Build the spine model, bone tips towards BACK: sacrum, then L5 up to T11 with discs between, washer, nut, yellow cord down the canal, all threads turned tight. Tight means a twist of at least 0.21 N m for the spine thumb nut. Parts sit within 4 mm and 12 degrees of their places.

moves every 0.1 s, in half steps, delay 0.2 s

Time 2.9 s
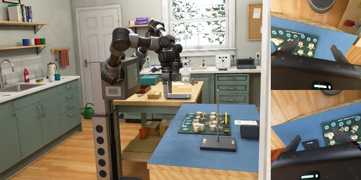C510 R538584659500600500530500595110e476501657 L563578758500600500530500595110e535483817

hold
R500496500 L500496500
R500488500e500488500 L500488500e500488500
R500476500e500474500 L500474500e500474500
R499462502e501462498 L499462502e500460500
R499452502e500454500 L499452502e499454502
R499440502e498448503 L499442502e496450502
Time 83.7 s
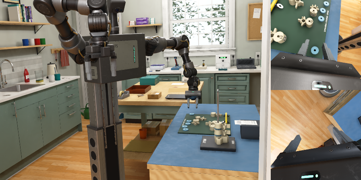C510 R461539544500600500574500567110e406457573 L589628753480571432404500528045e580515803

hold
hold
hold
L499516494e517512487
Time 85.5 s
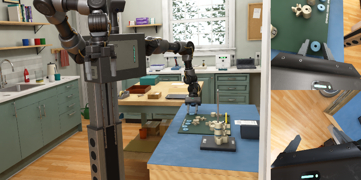C510 R461539544500600500574500567110e406456572 L588639752479571433405500531034e587525795

hold
L498488499
L499468497
L501444479
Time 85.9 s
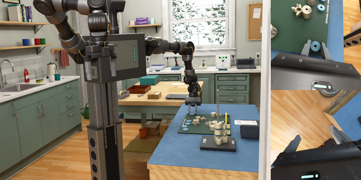C510 R461539544500600500574500567110e406456572 L588639752478571433405500531033e587524795

L504426448
L505420416
L507426394
L507432382
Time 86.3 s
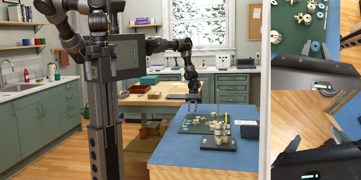C510 R461538544500600500574500567110e406456572 L588628746479571433405500530033e582515801

L508434378
L508434378500498500500
L508434378
L508434378
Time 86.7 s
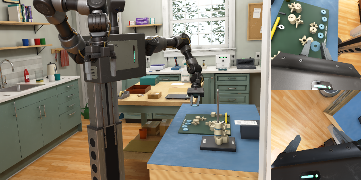C510 R461539544500600500574500567110e406456572 L589615723479571433405500530033e582513801

L508434378497500501500
L509436376
L509438376
L509438376
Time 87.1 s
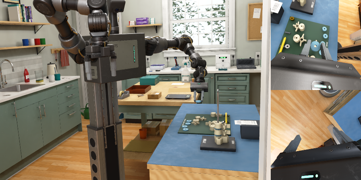C510 R460539544500600500574500567110e406456572 L590602700479571432404500530033e588518794

L509436376
L507438375
L507438375500498500500
L508440373
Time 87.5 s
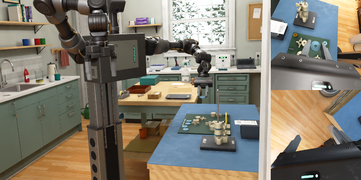C510 R461539544500600500574500567110e406456572 L592590675479570432405500530033e598524780

L508440373e548502381
L507442375
L507440375
L507440375
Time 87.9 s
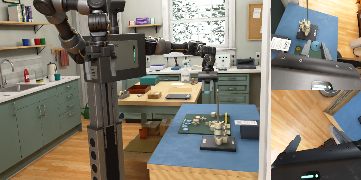C510 R461539544500600500574500567110e406457573 L593579651479570432404500529033e607525757

L508440373
L507448379
L507460387
L506480407
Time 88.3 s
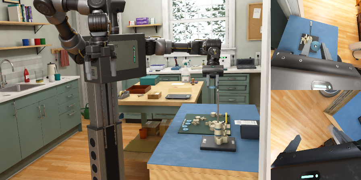C510 R461539544500600500574500567110e406456573 L594567626479570432404500529033e610522732

L503502438
L503514469
L502510489500498500500
L502504501
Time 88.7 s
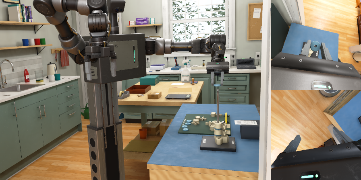C510 R461539544500600500574500567110e406457573 L595564610479571432404500529033e609521718

hold
L499500502
hold
hold
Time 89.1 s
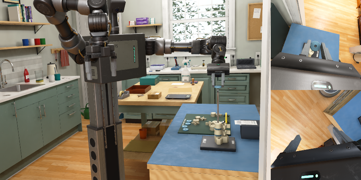C510 R461538544500600500574500567110e406457573 L595565610480570432404500528033e609521718

hold
L500498500
hold
hold
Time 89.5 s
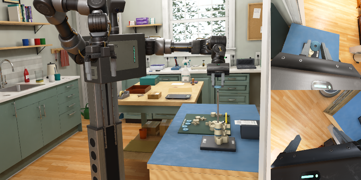C510 R461539544500600500574500567110e406457573 L595565609480571432404500528033e609521718

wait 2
L499504502
L499510502
L499512502
L499512502
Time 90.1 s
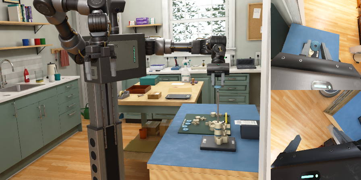C510 R461539544500600500574500567110e406457573 L595566609480571432404500528033e609521718

L500512500
L500512500
L500514500
L500514500
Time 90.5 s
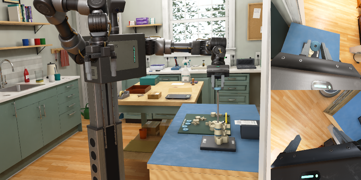C510 R461539544500600500574500567110e406457573 L595568609480571432404500528033e609523718

L500512500
L499510502
L499510502
L500510500
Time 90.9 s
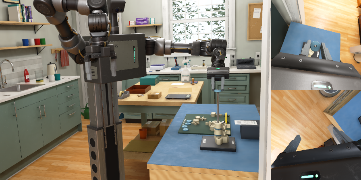C510 R461539544500600500574500567110e406457573 L595571609480571432404500528033e609524718

L500508500
hold
hold
hold
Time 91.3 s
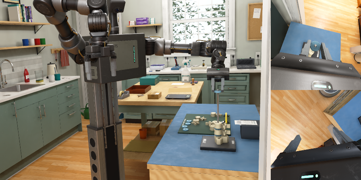C510 R460539544500600500574500567110e406456573 L595571609480570432404500528033e609525719

L500506500
L500504500
L500500500
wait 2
L502504501
L502506501
hold
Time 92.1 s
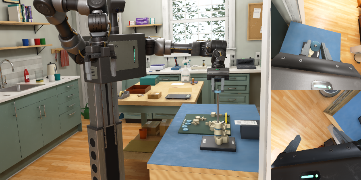C510 R461539544500600500574500567110e406457573 L595571609480571432404500528033e609525719

hold
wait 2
L503502499
hold
L503498499
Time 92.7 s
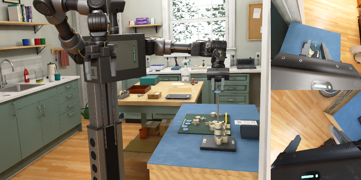C510 R460539544500600500574500567110e406457573 L595571609480570432404500528033e609525719

L500498500
L500502500
hold
L500504500
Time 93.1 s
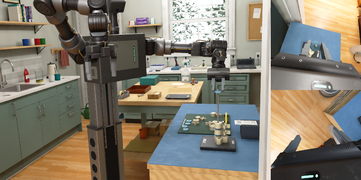C510 R461539544500600500574500567110e406457573 L595572609480571432404500528033e609525718

hold
hold
hold
L500520500
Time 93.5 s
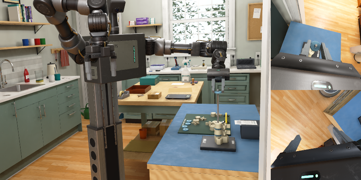C510 R461539544500600500574500567110e406457573 L595572609480571432404500528033e609525718

L499546502
L499580502
L500598500
L500612500
L500612500e487554494
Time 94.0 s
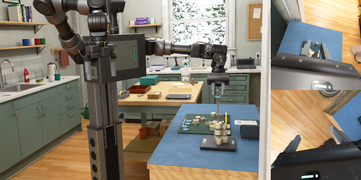C510 R460539544500600500574500567110e406457573 L595582609480571432404500529033e608532718

L497604501
L497592501
L497568501
L500544500500500500511
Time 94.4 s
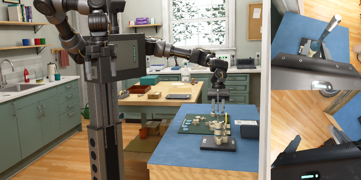C510 R461539544500600500574500567110e406456572 L595603609479571432404500529033e605542717

L500518500
hold
hold
hold
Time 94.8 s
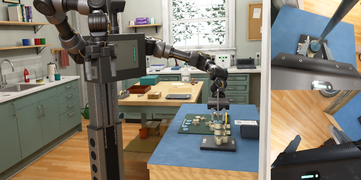C510 R461539544500600500574500567110e406456572 L595611609479571432404500529044e604546717

hold
L500500500
hold
L502492508
L505478522
L510466537
L512462552
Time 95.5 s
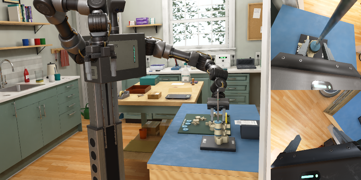C510 R461539544500600500574500567110e406456572 L595610610480571432404500528044e605545719

L512470557503488499500
L512484552510466499500
L511500551517440499500
L511512554522422499500
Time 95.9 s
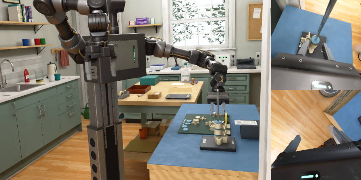C510 R461539544500600500574500567110e406456572 L598604620484571432403500523044e607541729

L510520563524414503540
L508526566526410507540
L510526567524410510540e500488439
L509528569523408512530e500476420
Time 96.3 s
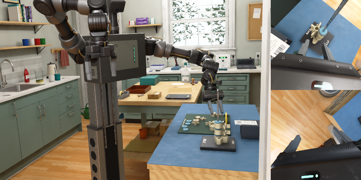C510 R460539544500600500574500567110e406456572 L600606631516581443404499473049e607541729

L510526567521408515500e502456414
L509528569519408519500e500436413
L510526572514408518500e496428422
L508526574510406511500e496432431
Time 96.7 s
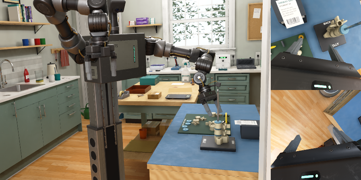C510 R461539544500600500574500567110e406456572 L602612644534589470437499423087e607534715

L508526574503406502500e487444430
L508526574503406492500e480450422
L510526572504406486500e472456412
L508526571505406484500e468460412
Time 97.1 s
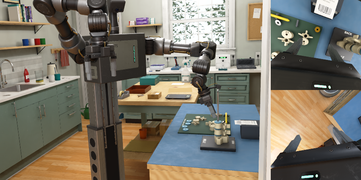C510 R461539544500600500574500567110e406456572 L603616656538592494485499401087e606525705

L508524571508404484500e468480426
L507524572511406486500e473506445
L506526574513406487500e480520464
L505526571514408490500e490532486
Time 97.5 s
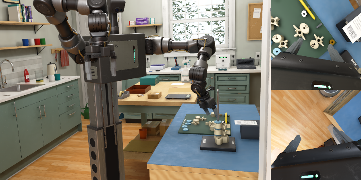C510 R460539544500600500574500567110e406456572 L605622671541588525553500415087e599519688

L504522561511420493500e496534495
L502516546510438495500e495520497
L501510529507462497500e495510492
L499504513503482499500e497502493
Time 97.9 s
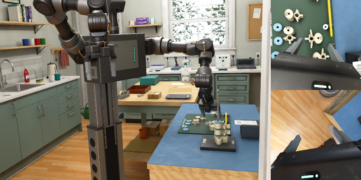C510 R461539544500600500574500567110e406457573 L606627684524582552591500458087e598524686

hold
L499498502500500500500
L500500500
L502502501
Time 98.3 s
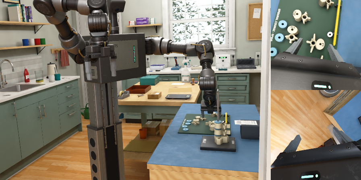C510 R460539544500600500574500567110e406456572 L606627687518581556595500469087e597524685

L502516504
L504532509
L506544513
L506546513
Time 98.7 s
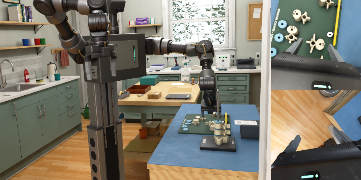C510 R461539544500600500574500567110e406456572 L607629687518581556595500469087e597527686

L504538509
L501528506
hold
hold
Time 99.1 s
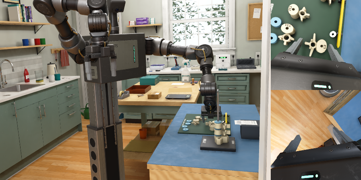C510 R461539544500600500574500567110e406456572 L608637690518581556595500469087e596533686

L500500500
L500500500
hold
hold
L500500500500500500460
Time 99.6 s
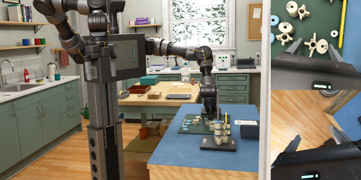C510 R461539544500600500574500567110e406456572 L608639690518581556595500469087e596533686

L500500500500500500460
L500500500500500500460
hold
L500500500500500500490
L500500500500500500490
L500496500500500500490
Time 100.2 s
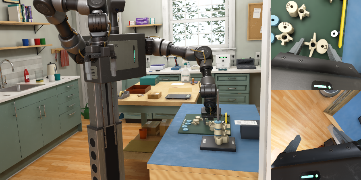C510 R461539544500600500574500567110e406456572 L608639690518581556595500469076e596533686

L500478500
L501456494500504500500
L507440481497516501500
L512434465496530502500
L523430441493550503500e499428483
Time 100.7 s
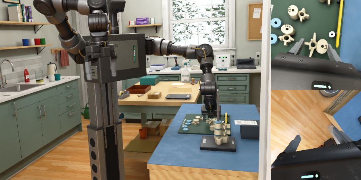C510 R461539544500600500574500567110e406456572 L608633689519581555594500467076e597530686

L532430419492568505500e493422481
L538430401491578506500e490420482
L539434399493580507500e499436502
L540434398492580509500e507446519
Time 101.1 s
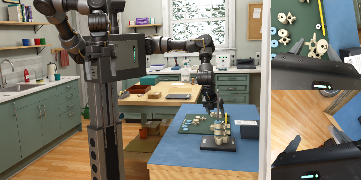C510 R461539544500600500574500567110e406456572 L613620676535584542576500436076e597517684

L543432397494580510500e518460539
L544430395494580510500e519466542
L541432396496580510500e517472544
L535428399498580511500e517480541
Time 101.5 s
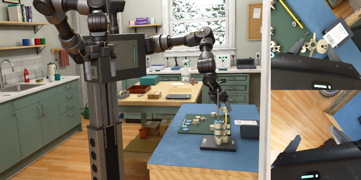C510 R461539544500600500574500567110e406456572 L621605654545588513527501404076e599504689

L525428407500578512500
L515434427499572506500
L508444446497570501500
L499452460496572495500e515484547
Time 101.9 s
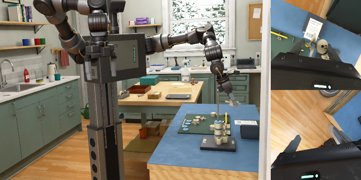C510 R461539544500600500574500567110e406456572 L626592635540591490476500403076e601499696

L498452466495576492500e518488558
L493450465494580491500
L490450468491580492500
L482448468490580494500
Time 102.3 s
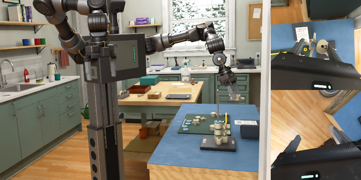C510 R461539544500600500574500567110e406457572 L626582628533589469432500427076e604495705

L478446467490582494500
L472444469489582495500
L470446469488582497500
L467450470487580499500
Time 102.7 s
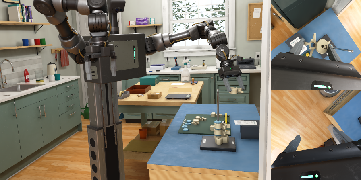C510 R461539544500600500574500567110e406456572 L622572622514586450404500473076e606493715

L463458468488576500500e495486490
L460468470493556500500e492486479
L452476470496536500500e491486476
L438488466497516501500
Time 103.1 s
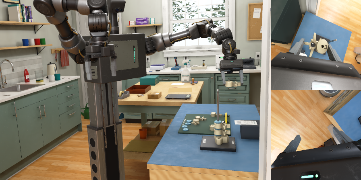C510 R461538544500600500574500567110e406456572 L616564617490582443402500517076e606492716

L428496465
L438510471
L458514481
L480512490
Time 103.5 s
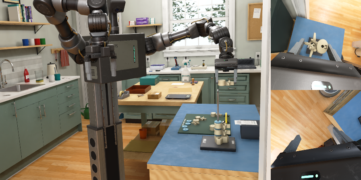C510 R460539544500600500574500567110e406456572 L603563610484581443404500528076e604490710

hold
hold
hold
hold
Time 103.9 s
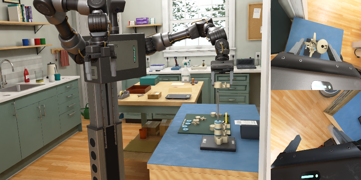C510 R461539544500600500574500567110e406456572 L600564608484581443404500528076e604491709

hold
L500500500
L500506500
L499510502
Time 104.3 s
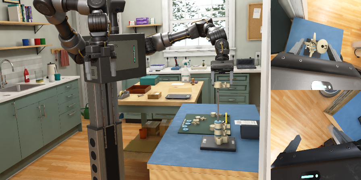C510 R461539544500600500574500567110e406456572 L600564608484581443404500528076e604491709

L499512502
L501510503
L500512500
L500512500
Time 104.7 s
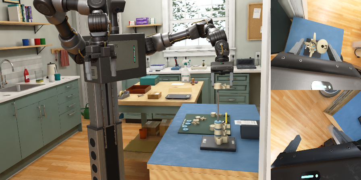C510 R461539544500600500574500567110e406456572 L600566609484581443404500528076e604492709

L500512500
L500510500
L499512502
L499512502
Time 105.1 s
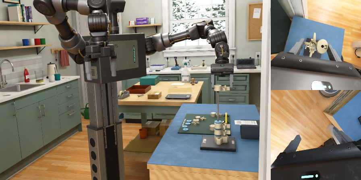C510 R461539544500600500574500567110e406456572 L600568608484581443404500528076e604493708

L499512502
L500510500
hold
L500506500
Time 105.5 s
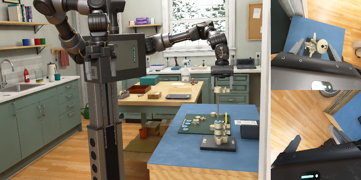C510 R461539544500600500574500567110e406456572 L600571609484581443404500528076e605495708

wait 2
L500504500
L500502500
L502500501
L502498501
hold
L500496500
L500500500
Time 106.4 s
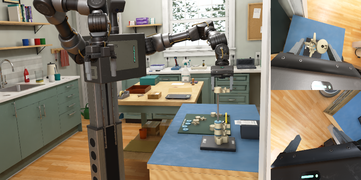C510 R461539544500600500574500567110e406456572 L600571609484581443404500528076e605495708

L500504500
L500506500
hold
hold
